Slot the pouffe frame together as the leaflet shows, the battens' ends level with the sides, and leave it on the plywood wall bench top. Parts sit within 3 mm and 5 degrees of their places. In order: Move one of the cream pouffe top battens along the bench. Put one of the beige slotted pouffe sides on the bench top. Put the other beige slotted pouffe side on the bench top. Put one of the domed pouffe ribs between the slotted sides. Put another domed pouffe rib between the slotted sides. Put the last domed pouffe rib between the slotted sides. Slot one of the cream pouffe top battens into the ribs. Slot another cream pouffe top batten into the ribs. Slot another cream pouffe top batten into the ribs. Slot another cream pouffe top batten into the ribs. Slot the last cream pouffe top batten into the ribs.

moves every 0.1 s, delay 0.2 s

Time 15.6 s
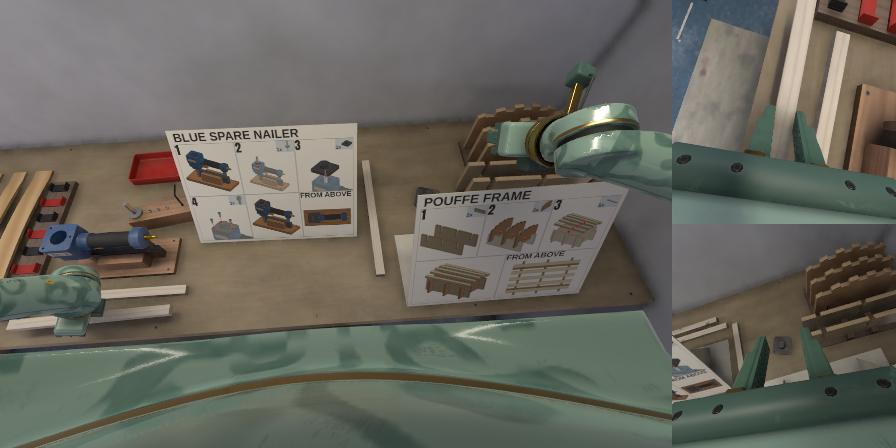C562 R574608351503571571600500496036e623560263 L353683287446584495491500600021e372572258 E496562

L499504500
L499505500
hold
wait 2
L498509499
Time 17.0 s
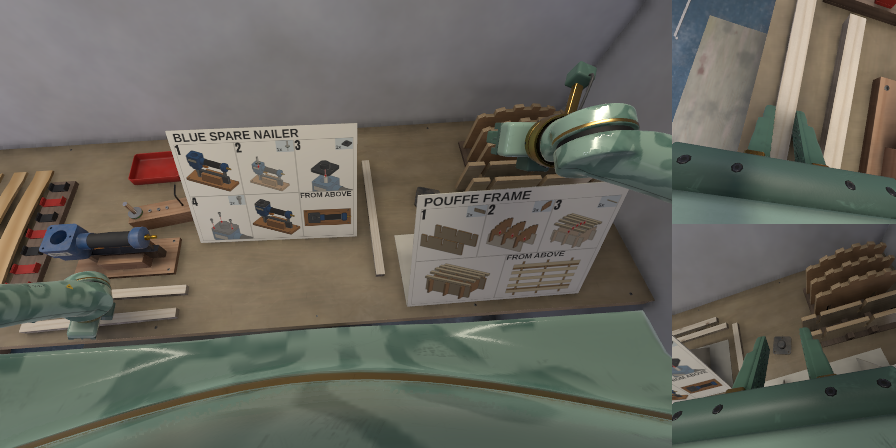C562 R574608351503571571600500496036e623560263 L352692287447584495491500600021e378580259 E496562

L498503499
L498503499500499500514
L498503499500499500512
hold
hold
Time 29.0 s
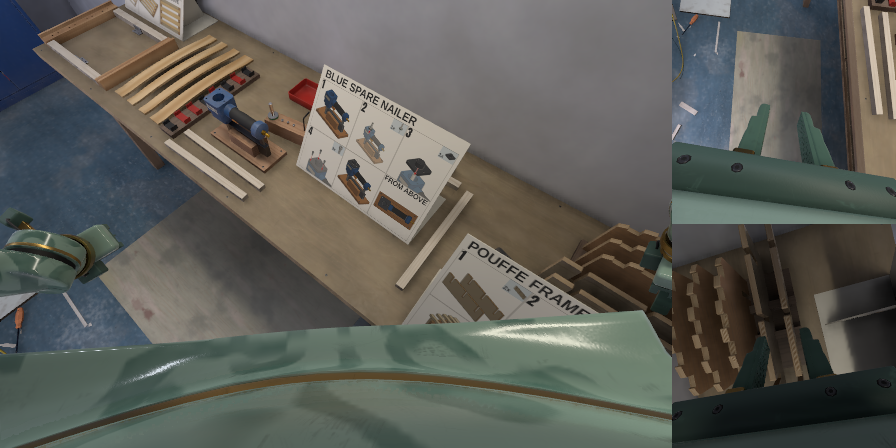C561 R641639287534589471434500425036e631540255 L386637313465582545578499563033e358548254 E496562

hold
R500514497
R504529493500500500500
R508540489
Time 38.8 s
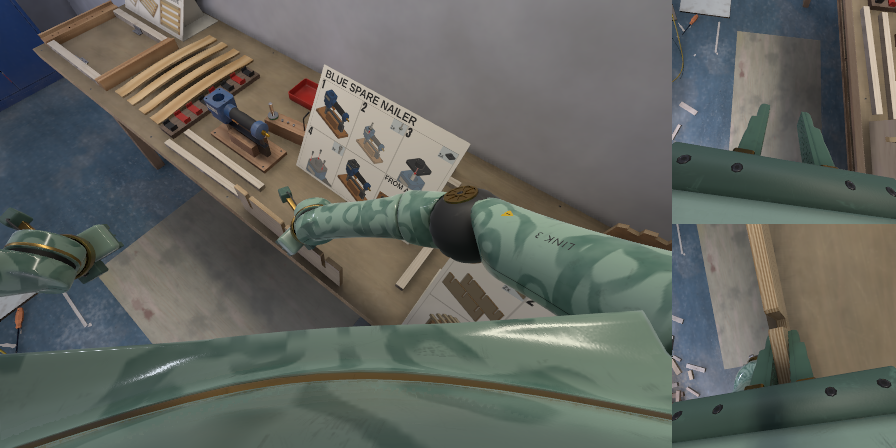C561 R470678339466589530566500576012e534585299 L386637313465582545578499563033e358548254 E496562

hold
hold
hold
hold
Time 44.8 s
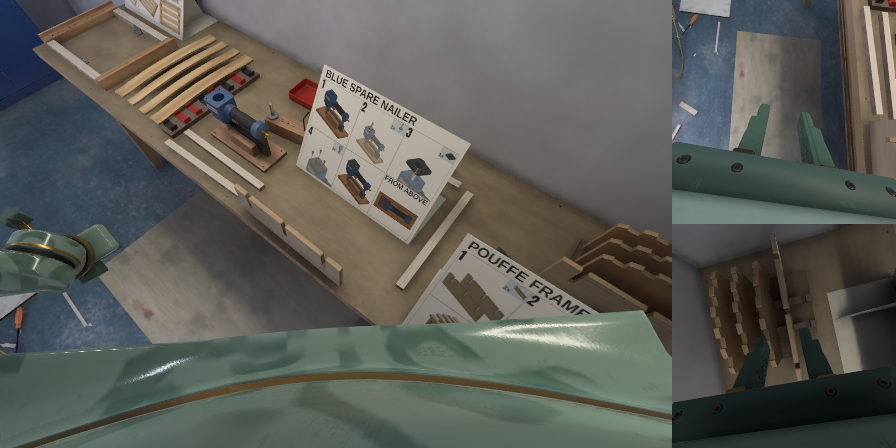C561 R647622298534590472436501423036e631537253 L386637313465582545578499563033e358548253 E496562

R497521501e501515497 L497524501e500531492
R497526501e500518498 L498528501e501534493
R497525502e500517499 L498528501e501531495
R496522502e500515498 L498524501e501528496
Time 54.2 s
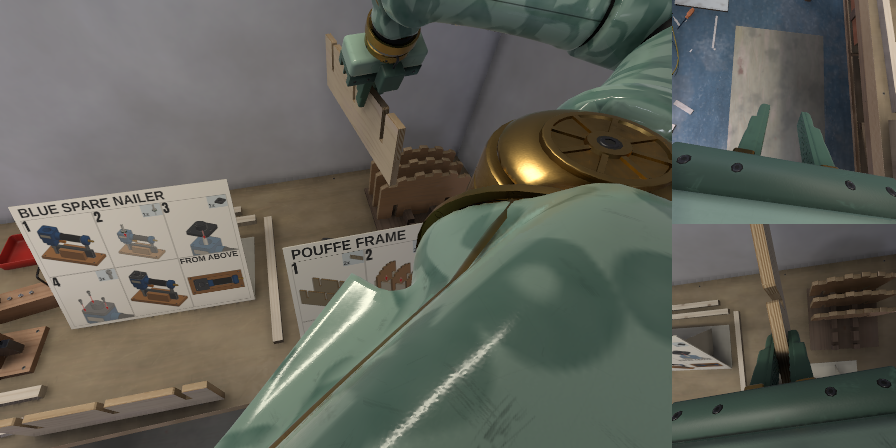C552 R509575376482589541592500539012e582535334 L368640191443582501501499600033e402557128 E446552

R458501483501474501500
R456502481501474501500
R452505477502474502500
R450508474502474502500
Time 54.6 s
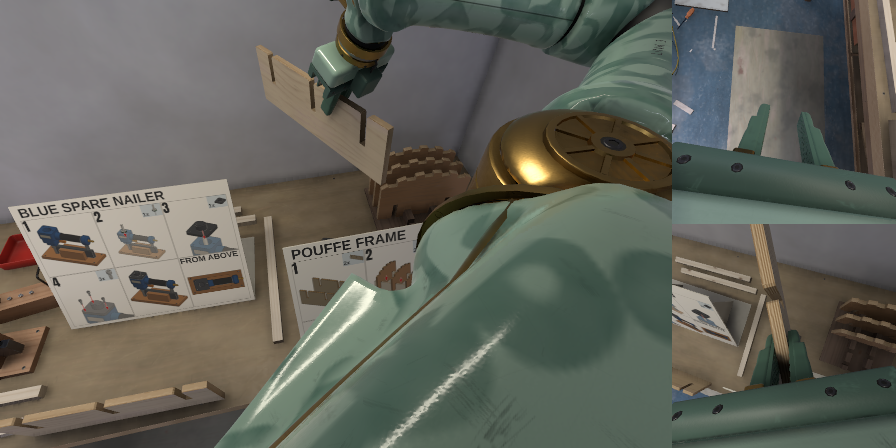C552 R493576370466588533570500572012e576536340 L368640191443582501500499600033e402557128 E446552

R447512471501474502500
R444516469500476502500
R445521467500479502500
R447525467500481501500e478503511
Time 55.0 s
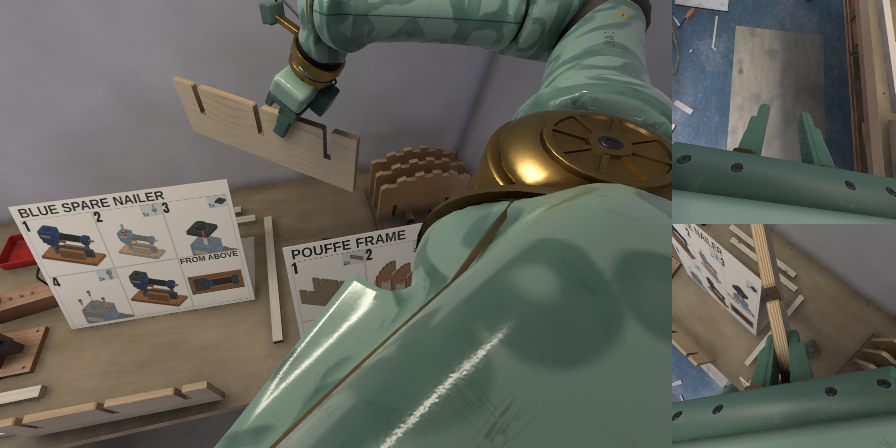C552 R472580358454587519538500592012e563537348 L368640191443582501500499600033e402557128 E446552

R448528467500483501500e475502510
R450530468500485501500
R451533468500487500500
R453535469499489499500
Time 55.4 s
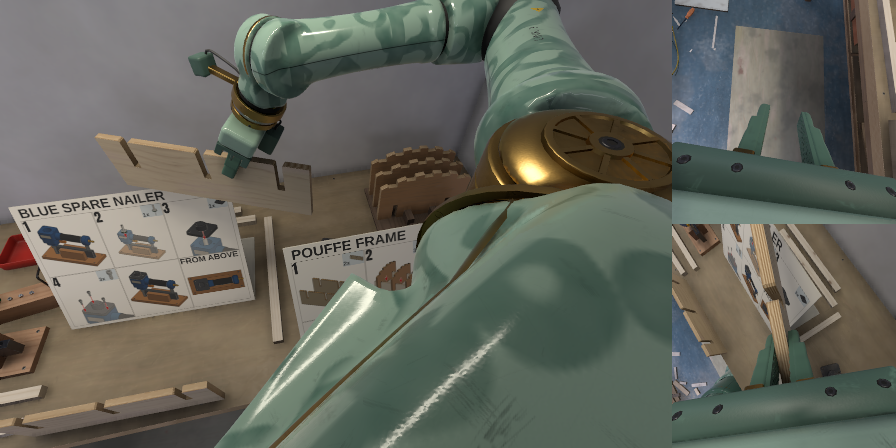C552 R451591345449586507513499599012e542538355 L368640191443582501500499600033e402557128 E446552

R454536470499491499500
R455537470499492499500
R455538470500492499500
R456539471500493499500
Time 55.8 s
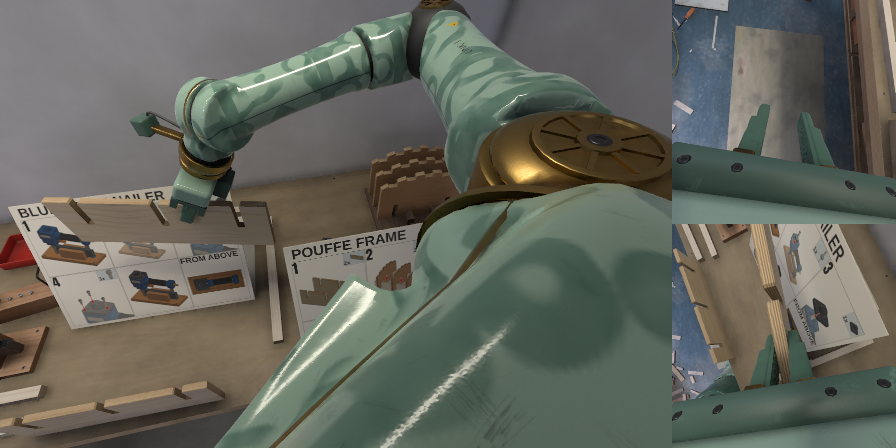C552 R432605332451587499498500600012e520545356 L368640191443582501500499600033e402557128 E446552

R456540471500494499500
R457540472499494499500
R459540473500495499500
R462538475500496499500
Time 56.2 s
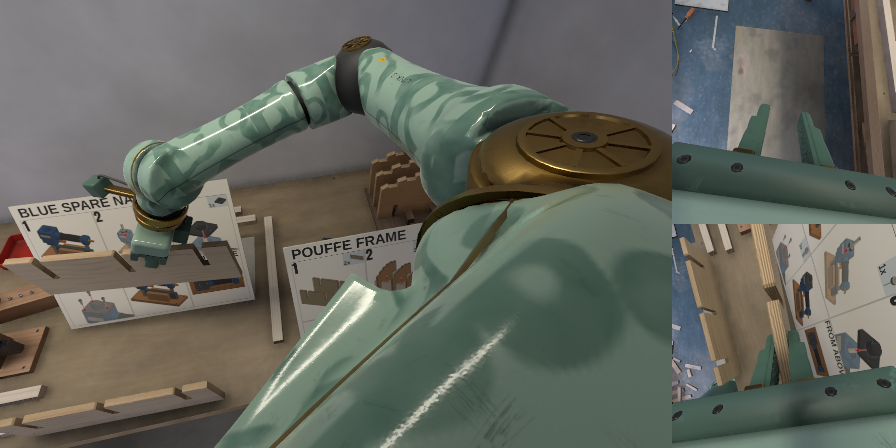C552 R414621320453588494488500599012e499555349 L368640191443582501500499600033e402557128 E446552

R470531481500497500500
R478523487500498500500
R488513495
R495506499
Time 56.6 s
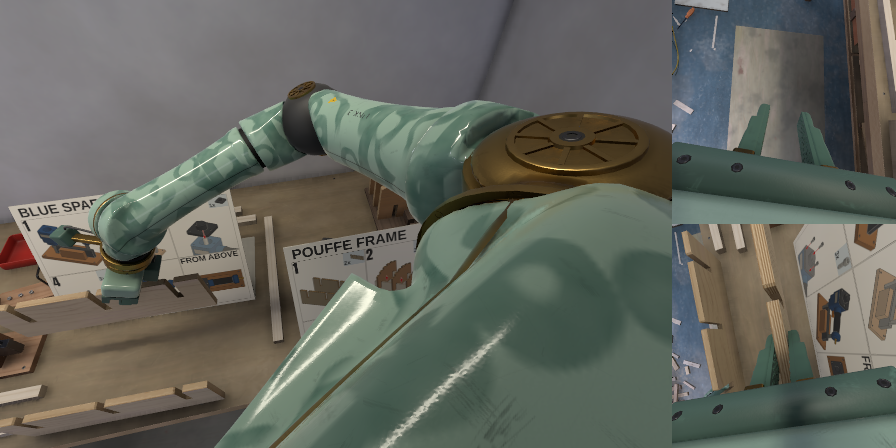C552 R402633312455589492482500598012e485563339 L369640192443582501500499600033e402557128 E446552

hold
hold
hold
hold
R497503502
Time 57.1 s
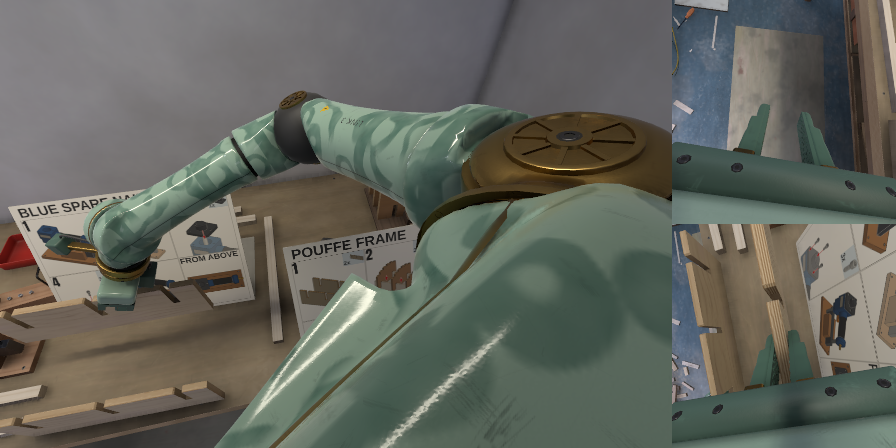C552 R401634311455589492482500598012e484563338 L368640192443582501501499600033e402557128 E446552

R497504502
hold
hold
R498517501
R498534501
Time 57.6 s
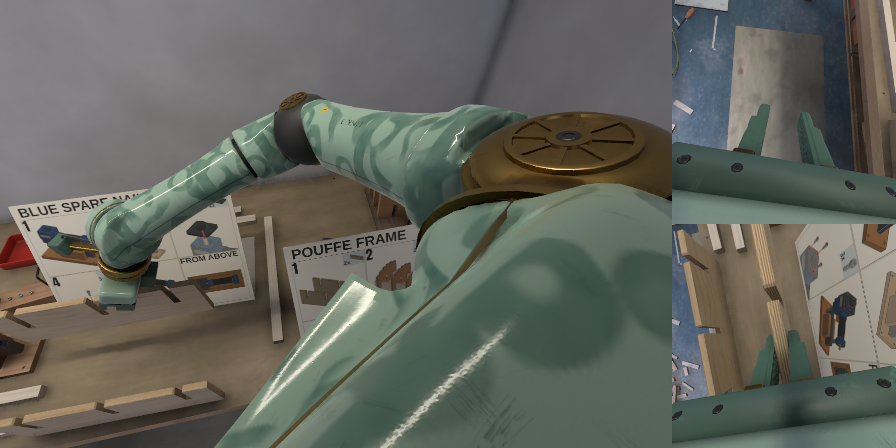C552 R401635311455589492482500598012e484564338 L368640191443582501501499600033e402557128 E446552

R498546501500501500500
R497547501
R498539501
R498528501
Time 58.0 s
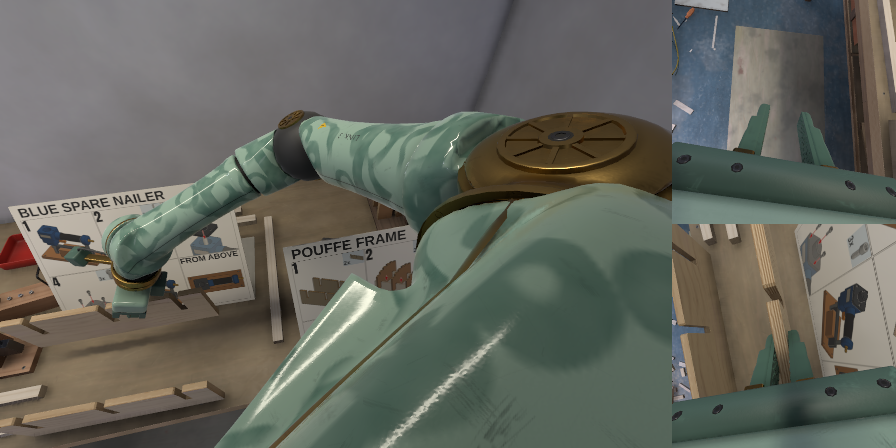C552 R401649312455589492483501599012e483572332 L368640191443582501501499600033e402557128 E446552

R497519501
R497514501
R497509501
hold
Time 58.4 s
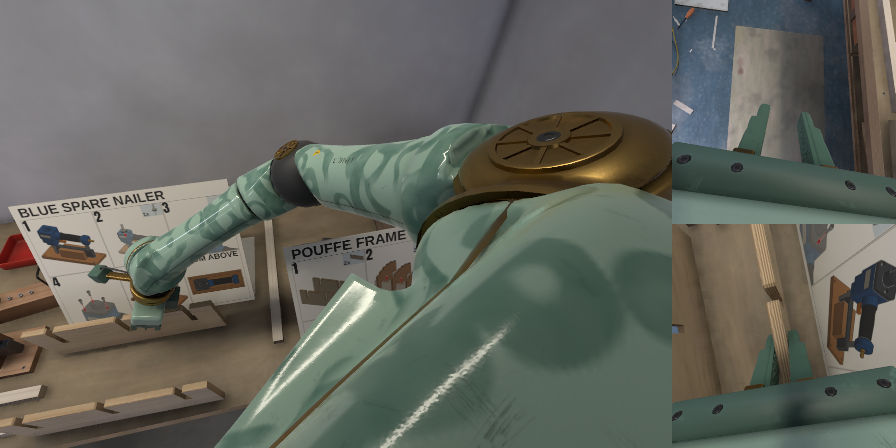C552 R401659312455589492483500599012e482577328 L368640191443582501501499600033e402557128 E446552

hold
hold
R498503501
R497504501
hold
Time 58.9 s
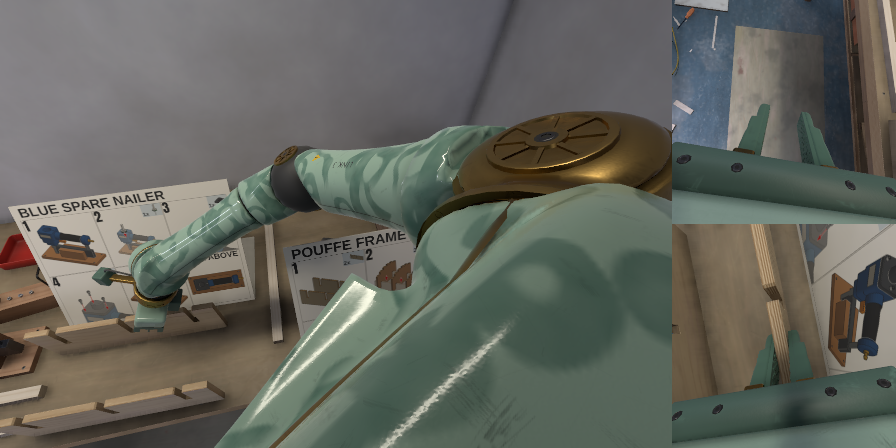C552 R401660312454588492483500599012e483577328 L368640191443582501501499600033e402557128 E446552

hold
hold
R497502501500500500500
hold
hold
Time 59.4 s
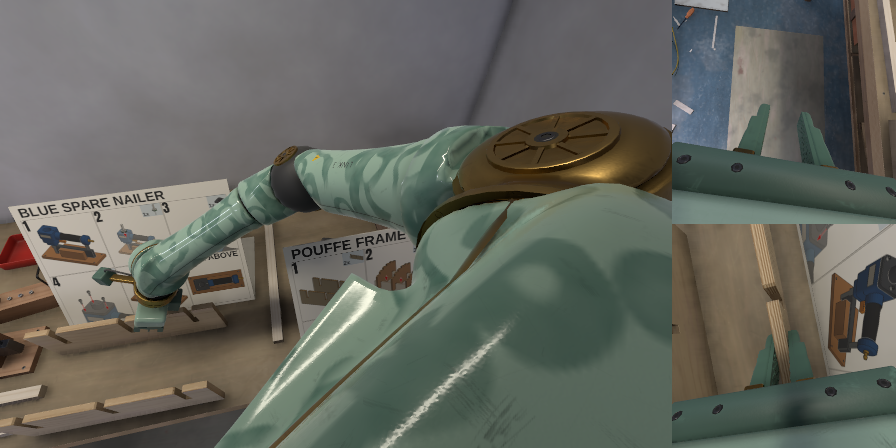C552 R401660312454588492483500599012e483577328 L368640192443582501501499600033e402557128 E446552

hold
R497503500500500500524
hold
hold
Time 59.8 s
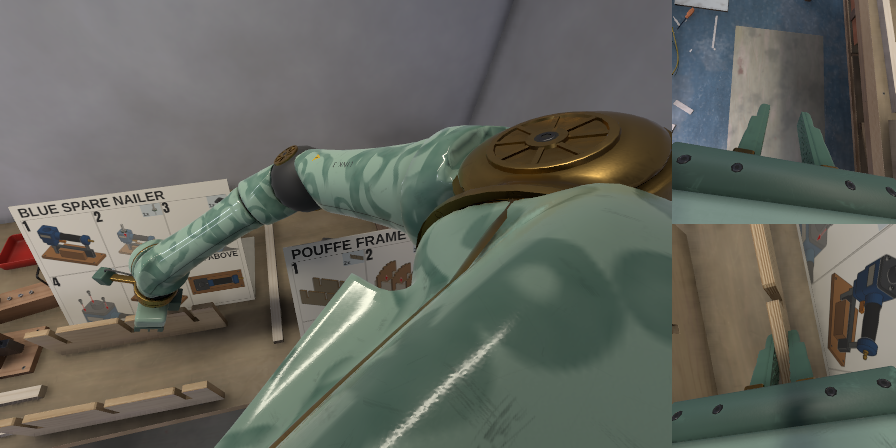C552 R401660312454588492483500599025e483577328 L368640192443582501501499600033e402557128 E446552

R497502501
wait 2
R497498501500500499500
R497484500
R500470503500502499500
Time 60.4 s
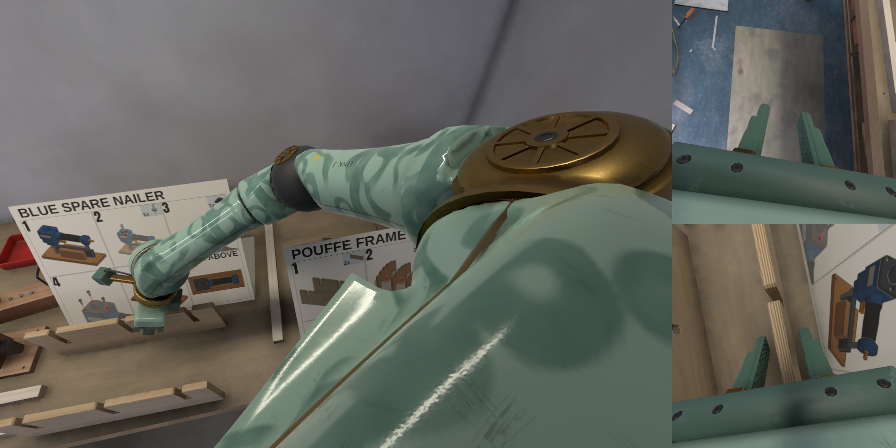C552 R401660312454588492483500599036e483577329 L368640192443582501501499600033e402557128 E446552

R506461510500507500500
R515461519500513500500
R527469531500519499500
R538479538499523498500
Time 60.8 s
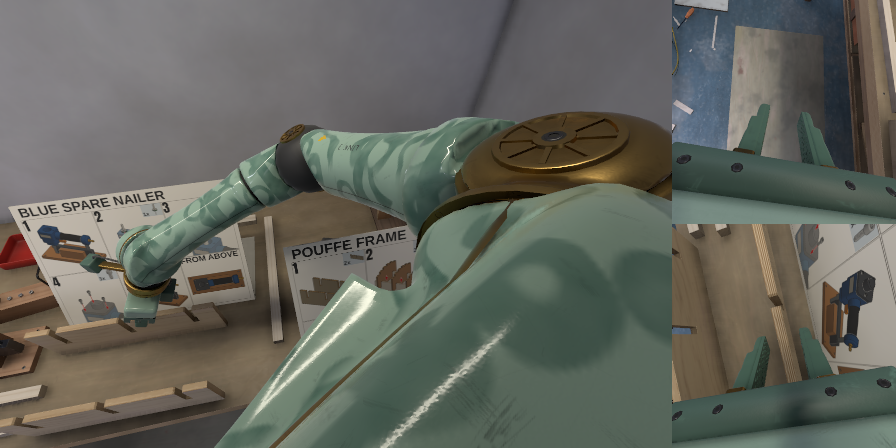C552 R403646314454588495490500599036e488569338 L368640192443582501501499600033e402557128 E446552

R545485540499526498500
R548489539500527498500
R548491537500528499500
R548492536500528499500
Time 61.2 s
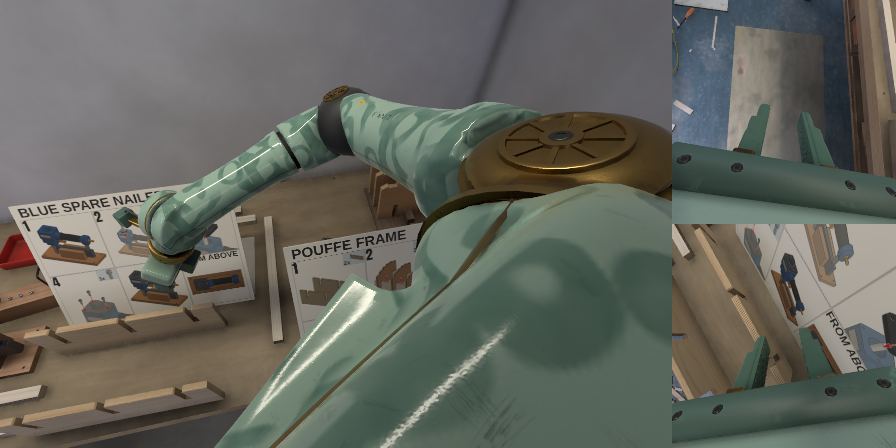C552 R420636330456589510524501597036e505564348 L368640191443582501501499600033e402557128 E446552

R548493535500528499500
R547495533500528499500
R546495531500528499500
R546495529500528499500
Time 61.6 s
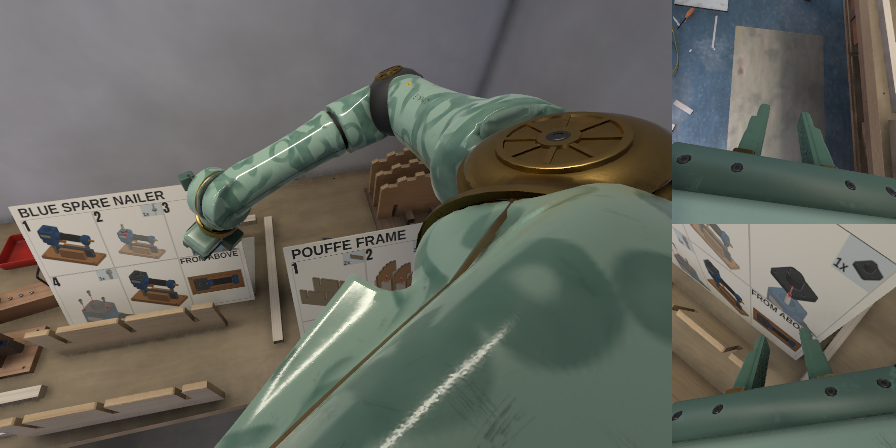C552 R441632344463589526560501580036e522561353 L368640191443582501501499600033e402557128 E446552

R547495528500528499500
R546496527500527499500
R546496526500528499500
R546497525500528499500
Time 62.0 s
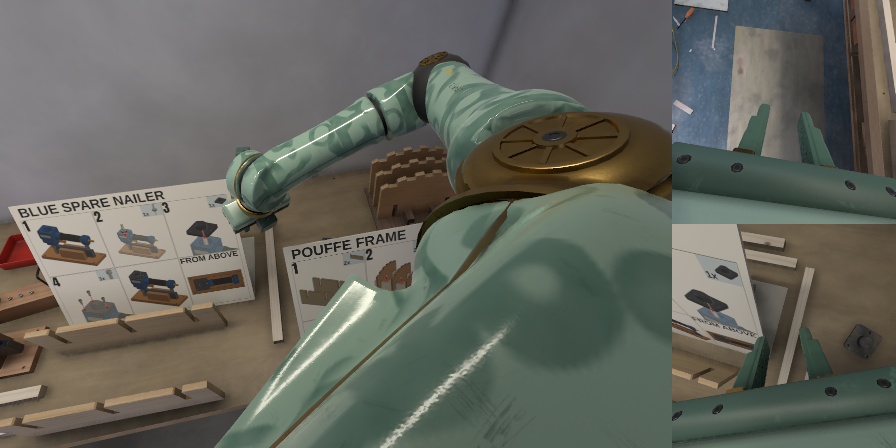C552 R461629357476589538586501551036e536556354 L368640191443582501501499600033e402557128 E446552

R545497524500528499500
R545497523500528499500
R545497522500528499500
R544497522500528499500
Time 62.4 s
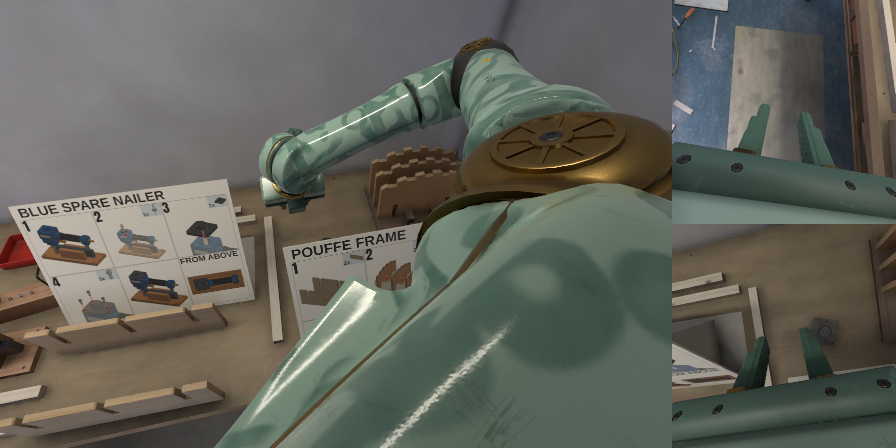C552 R481627367493589545599501514036e547552352 L368640191443582501501499600033e402557128 E446552

R544496521500528499500
R544496520500528499500
R543497519500527499500
R543497518500527498500
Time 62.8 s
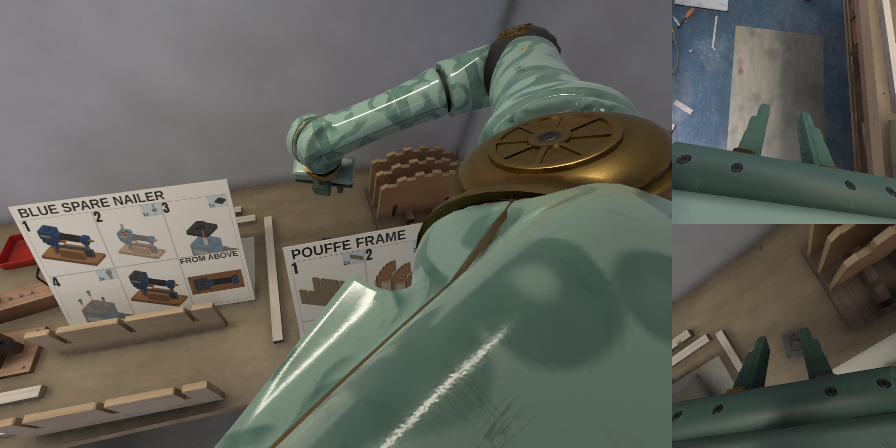C552 R500625376511589544596501474036e556547350 L368640191443582501501499600033e402557128 E446552

R543497518500528498500
R542497518501528499500
R542497517501527499500
R541497516500527499500
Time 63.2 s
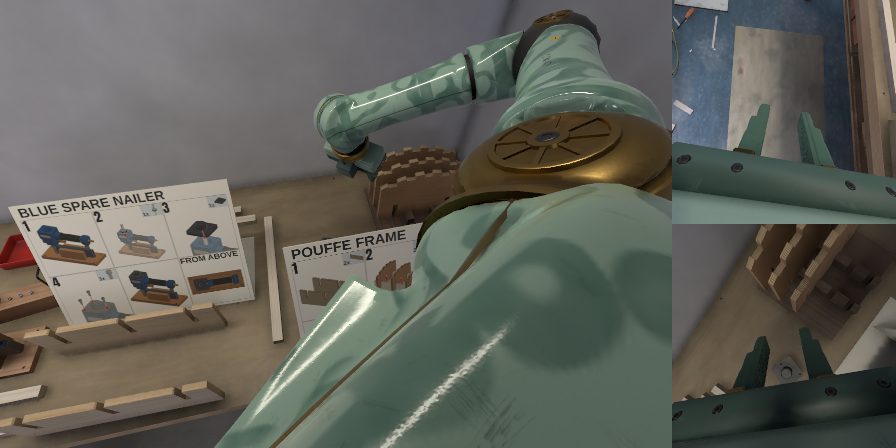C552 R519623385528589536578500438036e563543348 L368640191443582501501499600033e402557128 E446552

R541497516500527499500
R540497516500527499500
R538496515500526499500
R533497513500523499500
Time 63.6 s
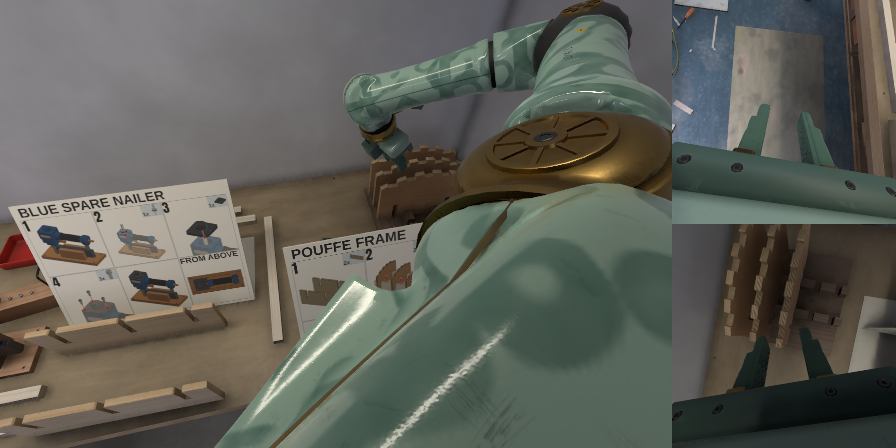C552 R538622392540589523549500413036e567540345 L368640191443582501501499600033e402557128 E446552

R525498509500518499500
R516499505500512499500
R505499502500506500500
R499500499
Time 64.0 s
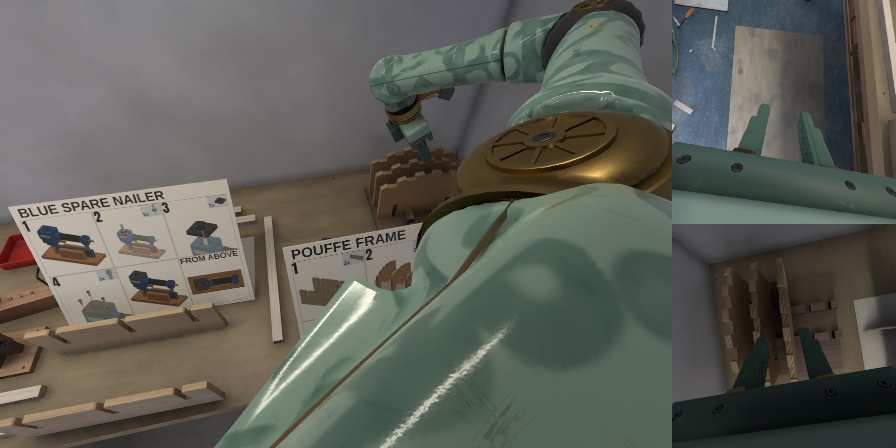C552 R552621397546588509520500402036e568540345 L368640191443582501501499600033e402557128 E446552

hold
hold
hold
hold
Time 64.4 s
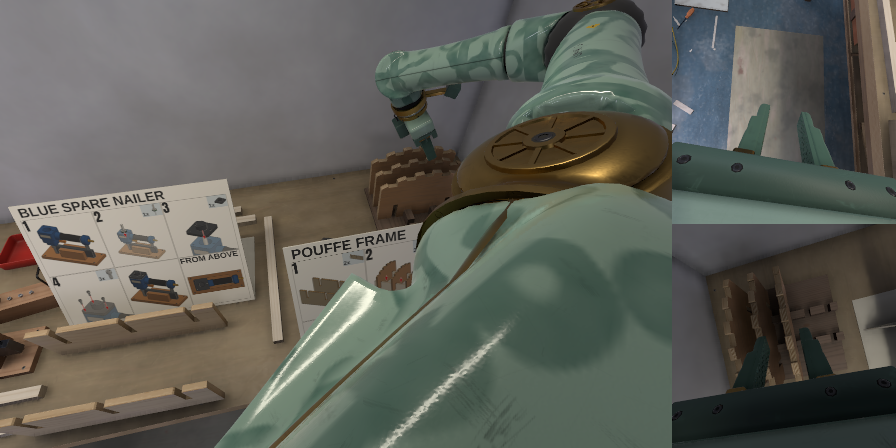C552 R553621398546588508517500401036e568540345 L368640191443582501501499600033e402557128 E446552

R497500497
R497499497
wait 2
R498503498
R503514500500500499500
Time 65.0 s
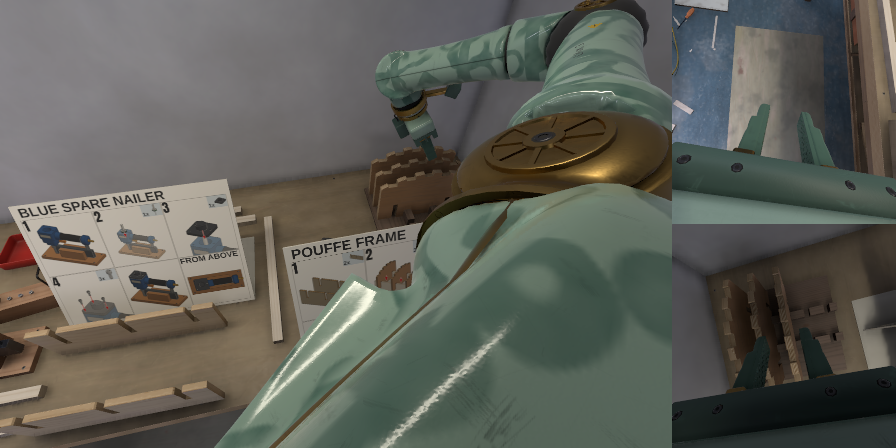C552 R553620398546588508517500401036e568539345 L368640191443582501501499600033e402557128 E446552

R509527501
R513538502499500498500
R513543502
R509541500
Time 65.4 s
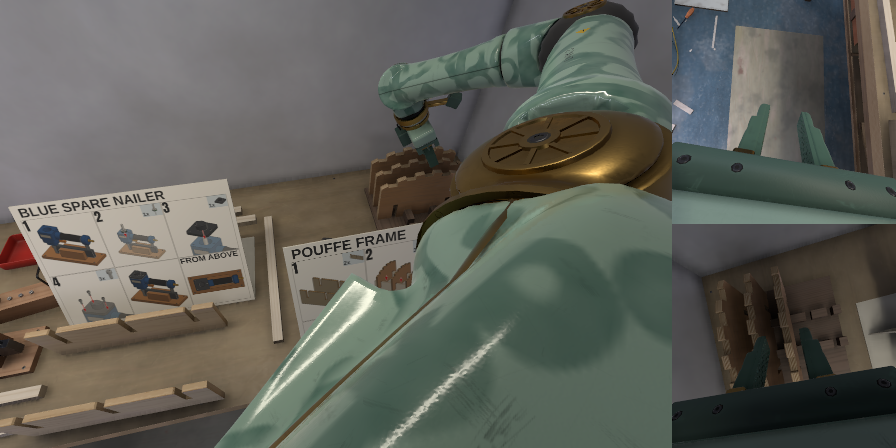C552 R557630399548588508517500401036e566542346 L368640192443582501501499600033e402557128 E446552

R503535499e484514506
R498527497e486514505
R496519499
R498512497
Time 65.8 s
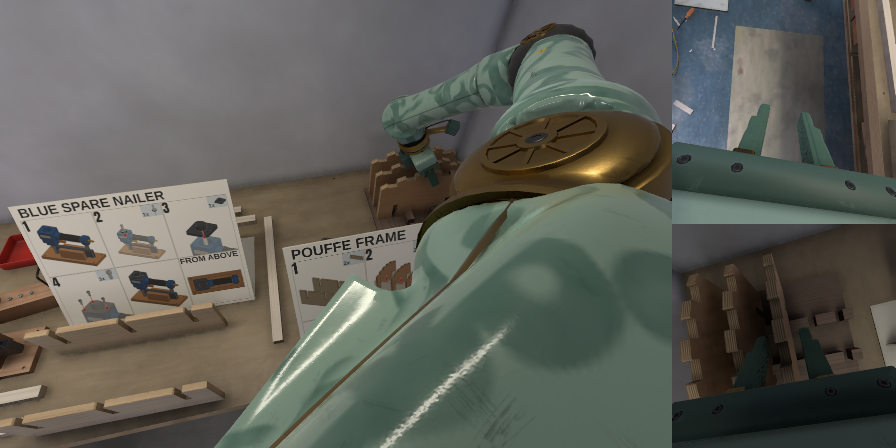C552 R560645399548587508517499401036e559548349 L368640191443582501501499600033e402557128 E446552

hold
R498500497
hold
hold
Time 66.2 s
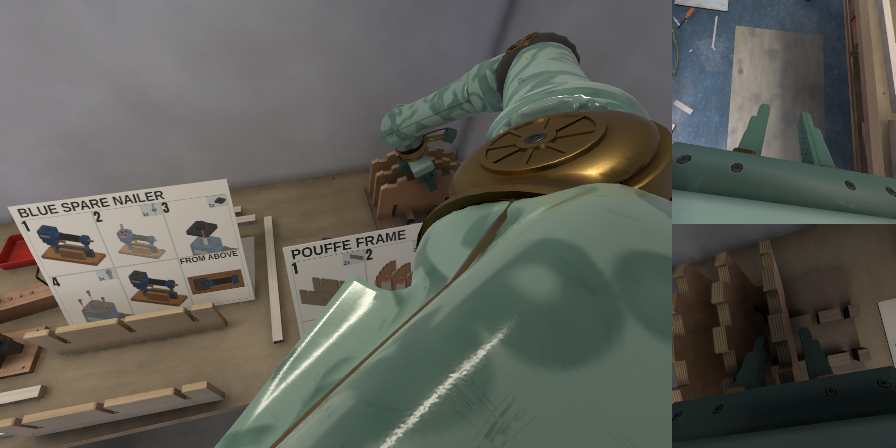C552 R560648399548587508517499401036e558550349 L368640191443582501501499600033e402557128 E446552

hold
hold
R499500498
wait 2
R497500497
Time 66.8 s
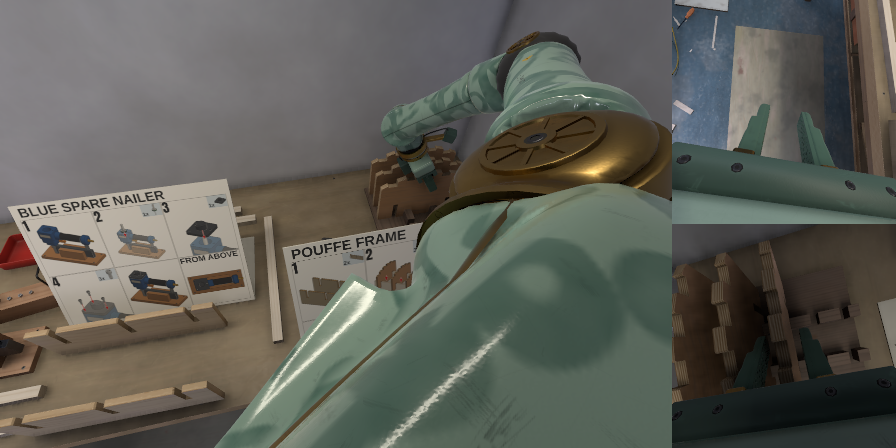C552 R560648399548587508517499401036e559550349 L368640191443582501501499600033e402557128 E446552

hold
R497499497500500500464
hold
R498500498
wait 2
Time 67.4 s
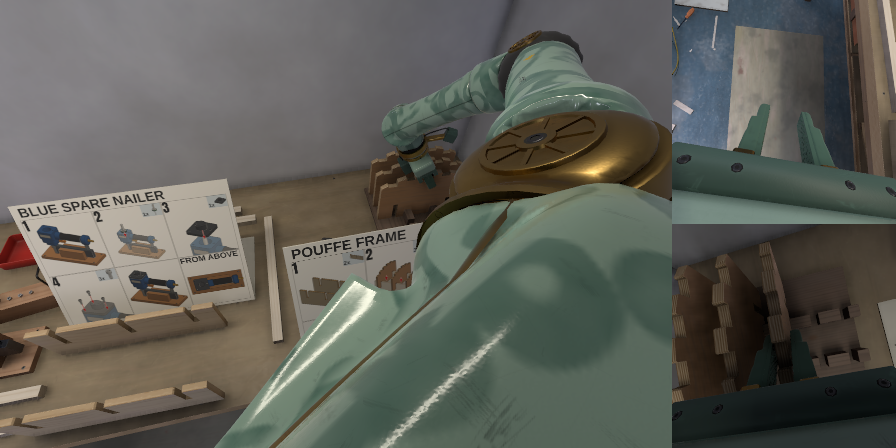C552 R560648399548587508517500401011e559550349 L368640191443582501501499600033e402557128 E446552

hold
R498489498
R497476498
R496466497
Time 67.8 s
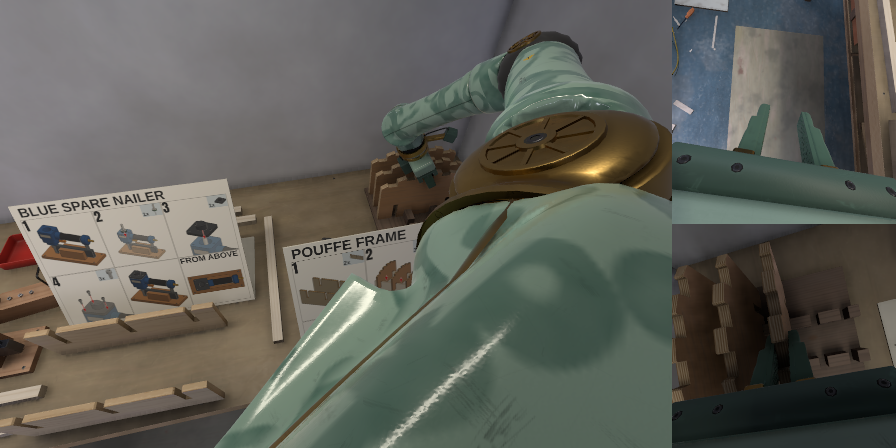C552 R560647399548587508517500401012e560549348 L368640191443582501501499600033e402557128 E446552

R492464495499499501500
R474472489499495503500
R454483481498490505500
R443490476498486504500
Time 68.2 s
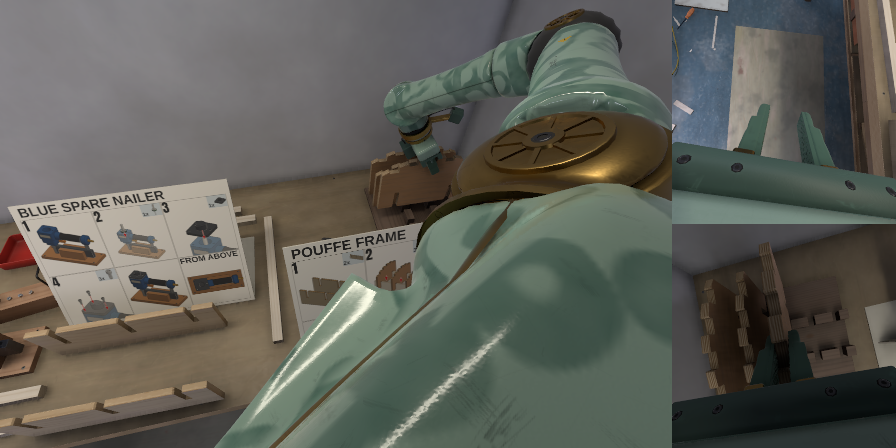C552 R556633398545589510521500402012e566542346 L368640191443582501501499600033e402557128 E446552

R441493475498484503500
R440494474498482502500
R441494473499481501500
R441494472499480500500
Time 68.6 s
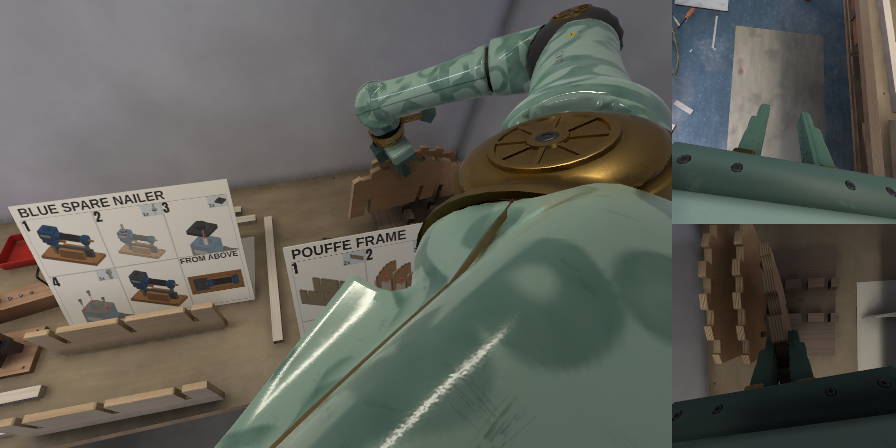C552 R533629388538591518543500410012e563543347 L368640191443582501500499600033e402557128 E446552

R442494472499480500500
R443493471499481500500e485503506
R443492470499480500500
R444492469500480500500
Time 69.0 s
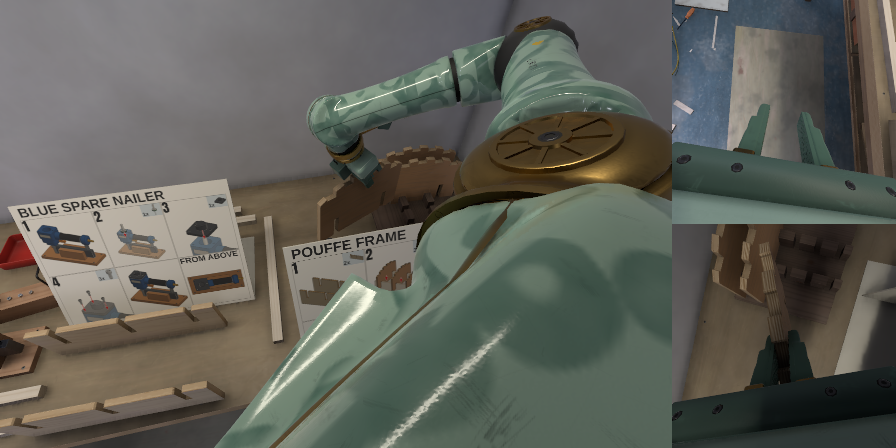C552 R510626377531591528567500426012e553547351 L368640191443582501500499600033e402557128 E446552

R446492467500481500500
R447491465499482500500
R448490463499482500500
R451489460499483501500
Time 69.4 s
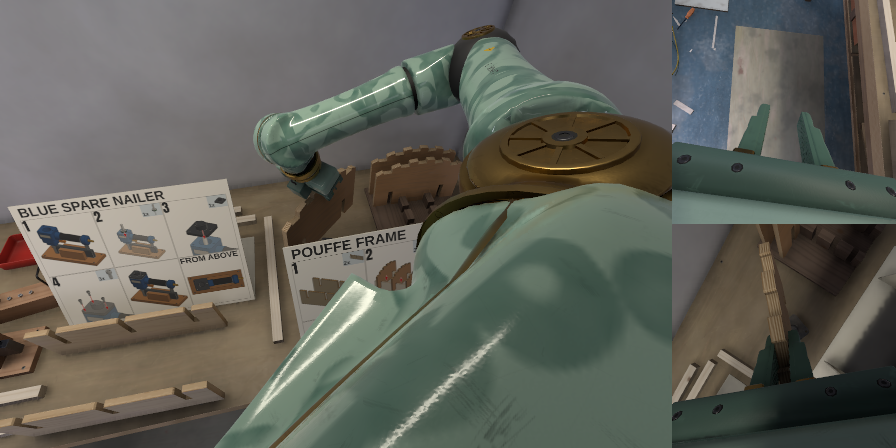C552 R488622363522591536586499448012e538551354 L368640191443582501500499600033e402557128 E446552

R454488457499484500500
R457487454499484500500
R460488452499486500500
R462488450499487500500
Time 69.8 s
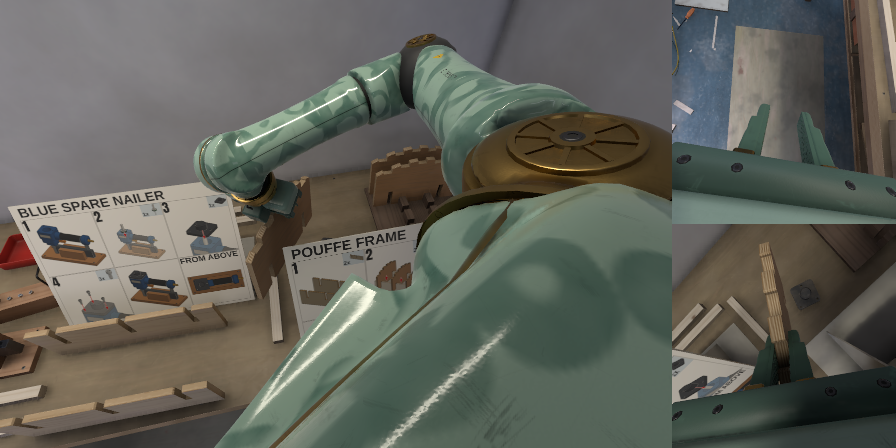C552 R469617346513591540596499471012e519553354 L368640191443582501500499600033e402557128 E446552

R463490450500488500500
R463493450500488500500
R461497450501488500500
R458502453502488500500
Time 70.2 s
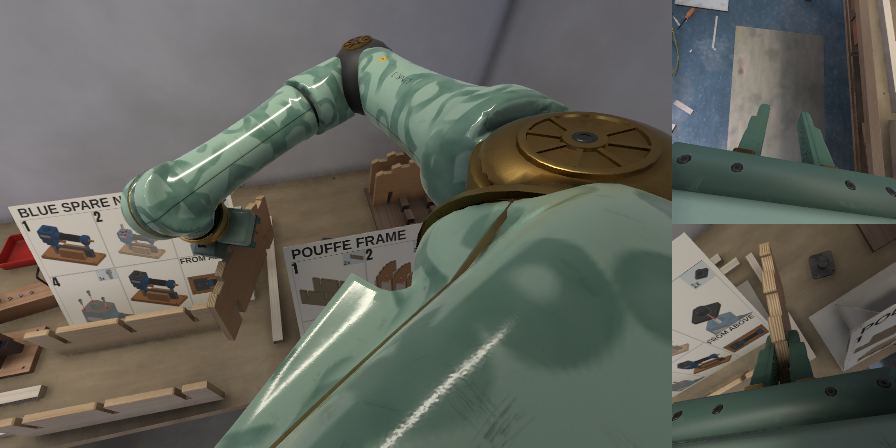C552 R454612325505591541599500489012e497552349 L368640191443582501500499600033e402557128 E446552

R454506458502487500500
R453510463503487500500
R455513469503488501500
R462513477503490501500e492518486
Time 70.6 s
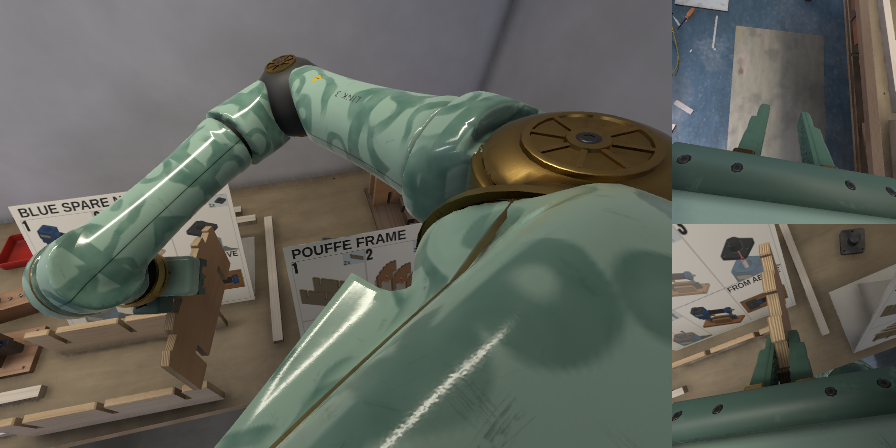C552 R436614307498589545600499507012e477554335 L369640192443582501500499600033e402557128 E446552

R472510485502493501500
R485507493
R493504499
hold
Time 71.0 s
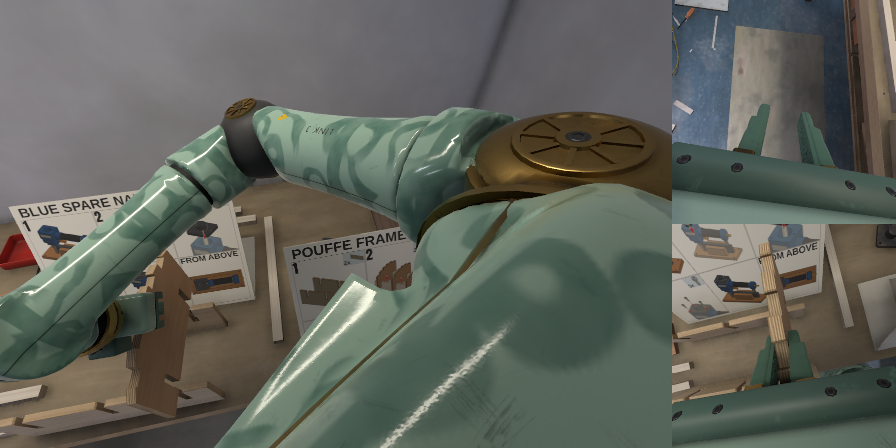C552 R425618300493588547599499517012e470560326 L369640192443582501500499600033e402557128 E446552

hold
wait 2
R497502501
R497503501
R496503501
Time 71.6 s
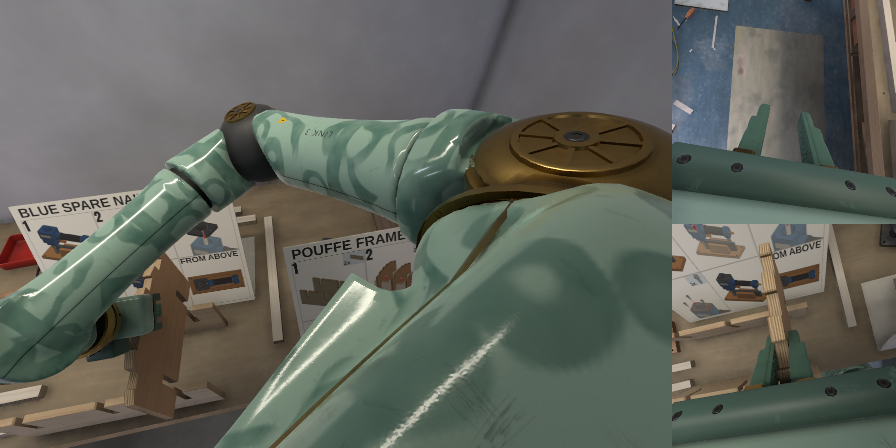C552 R425618300492588547599500517012e470560326 L368640192443582501501499600033e402557128 E446552

hold
R497501500
hold
R497504500
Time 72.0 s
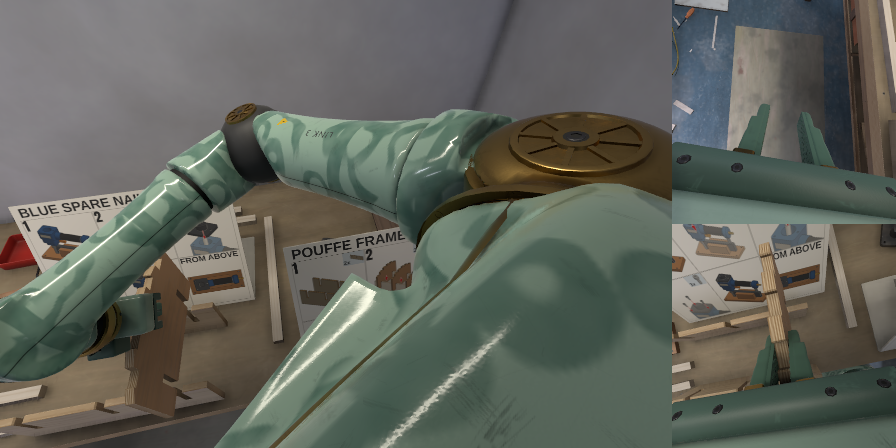C552 R425618301492588547599500517012e470561326 L368640192443582501501499600033e402557128 E446552

R497510499501499501500
R497514499
R497514499
R497514500
R497516499
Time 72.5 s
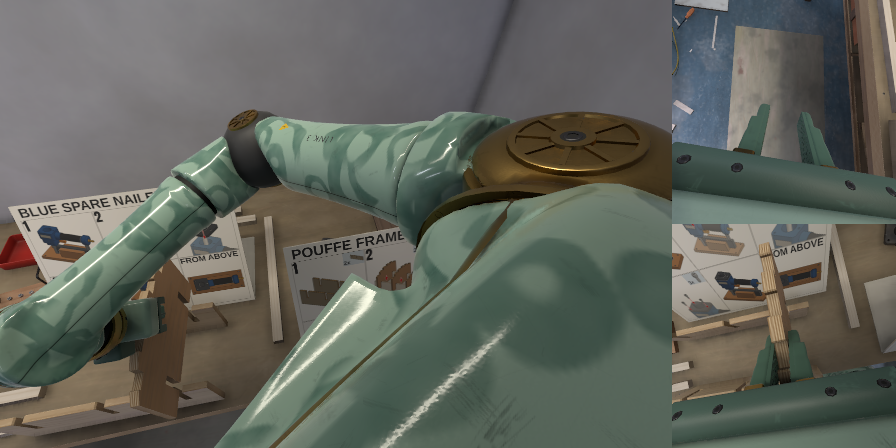C552 R425622301491587548598500518012e471564325 L368640192443582501501499600033e402557128 E446552

R497520500
R497526500
R497528500
R498525499
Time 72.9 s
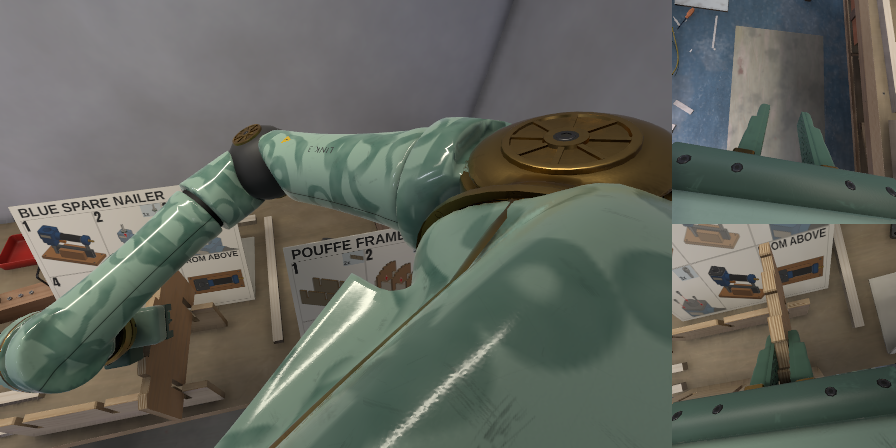C552 R425629301491587548598500518012e472569324 L368640192443582501501499600033e402557128 E446552

R498523499
R497525500
R498529500
R497527500
